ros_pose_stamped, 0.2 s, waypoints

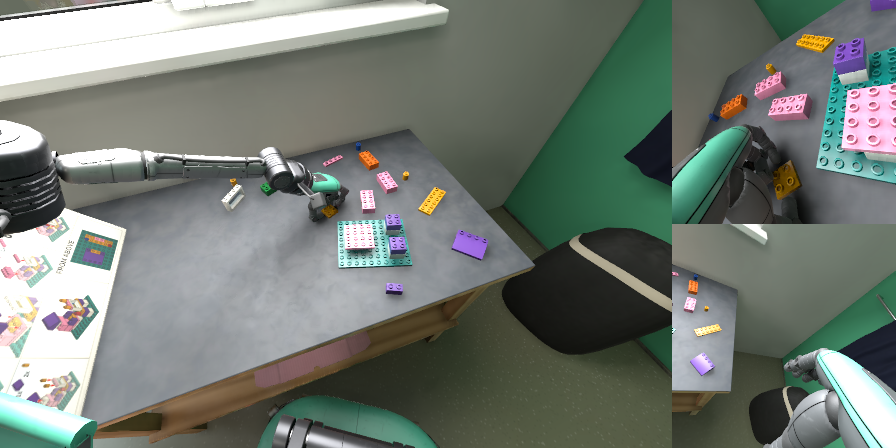R 396 -339 377, 0 0 -100, 100 0 0, 96, tips 15 -12 123, 21 106 124, 4 106 125, -13 107 122, -28 104 102. L 593 146 -2, -1 0 -100, -80 59 1, 26, tips 16 -18 106, 16 -75 107, 7 -43 75, -10 -40 66, -21 -39 60. Base. Head 12 40. Camera 175 18 508, 59 16 -79, 20 -98 -5
right_pose: {position: {x: 0.3959, y: -0.3390, z: 0.3766}, orientation: {x: -0.708, y: -0.707, z: 0.000, w: 0.001}}
right_gripper: {position: 0.0960}
right_thumb: {thumb_x: 0.0150, thumb_y: -0.0120, thumb_z: 0.1231}
right_index: {index_x: 0.0211, index_y: 0.1056, index_z: 0.1242}
right_middle: {middle_x: 0.0040, middle_y: 0.1063, middle_z: 0.1253}
right_ring: {ring_x: -0.0125, ring_y: 0.1067, ring_z: 0.1216}
right_little: {little_x: -0.0281, little_y: 0.1044, little_z: 0.1022}
left_pose: {position: {x: 0.5932, y: 0.1461, z: -0.0017}, orientation: {x: 0.450, y: -0.893, z: -0.002, w: 0.004}}
left_gripper: {position: 0.0257}
left_thumb: {thumb_x: 0.0161, thumb_y: -0.0185, thumb_z: 0.1063}
left_index: {index_x: 0.0164, index_y: -0.0752, index_z: 0.1074}
left_middle: {middle_x: 0.0066, middle_y: -0.0432, middle_z: 0.0747}
left_ring: {ring_x: -0.0097, ring_y: -0.0400, ring_z: 0.0661}
left_little: {little_x: -0.0214, little_y: -0.0388, little_z: 0.0598}
base: {forward: 0.0000, left: 0.0000, turn_left: 0.000}
head: {pan: 0.210, tilt: 0.697}

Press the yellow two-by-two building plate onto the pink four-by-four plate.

right_pose: {position: {x: 0.3959, y: -0.3390, z: 0.3768}, orientation: {x: -0.708, y: -0.707, z: 0.000, w: 0.001}}
left_pose: {position: {x: 0.5935, y: 0.1458, z: -0.0004}, orientation: {x: 0.451, y: -0.892, z: -0.002, w: 0.004}}
left_gripper: {position: 0.0258}
left_thumb: {thumb_x: 0.0158, thumb_y: -0.0176, thumb_z: 0.1062}
left_index: {index_x: 0.0163, index_y: -0.0754, index_z: 0.1071}
left_middle: {middle_x: 0.0066, middle_y: -0.0432, middle_z: 0.0748}
left_ring: {ring_x: -0.0105, ring_y: -0.0399, ring_z: 0.0657}
left_little: {little_x: -0.0216, little_y: -0.0388, little_z: 0.0595}
